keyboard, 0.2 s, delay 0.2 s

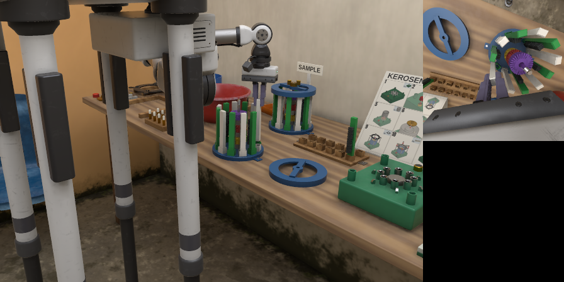R 159 370 1343, 1 100 0, -93 1 36, 11. Base. Camera 558, 0 35 93, 100 0 0

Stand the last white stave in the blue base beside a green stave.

> f3 s1 x11
